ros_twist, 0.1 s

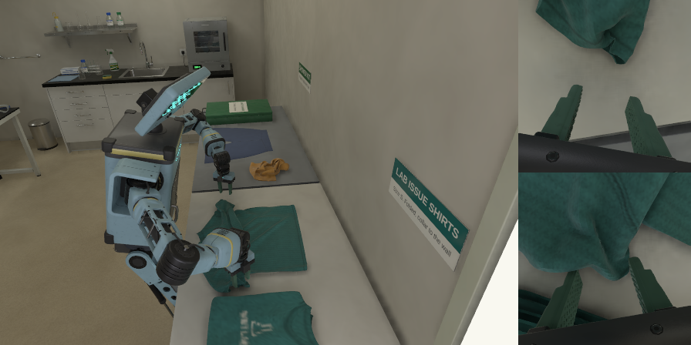R 342 -319 40, 0 -1 -100, 81 59 0, 51. L 283 322 41, 1 0 -100, -91 42 -1, 47. Base. Camera 363 -1228 1042, 6 86 -50, 100 -9 -3

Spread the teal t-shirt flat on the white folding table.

right_twist: {linear: {x: -0.011, y: 0.024, z: 0.198}, angular: {x: 0.01, y: 0.00, z: 0.12}}
right_gripper: {position: 0.070}
left_twist: {linear: {x: 0.004, y: -0.008, z: 0.199}, angular: {x: -0.05, y: 0.06, z: -0.22}}
left_gripper: {position: 0.069}
cmd_vel: {linear: {x: 0.000, y: 0.000}, angular: {z: 0.00}}
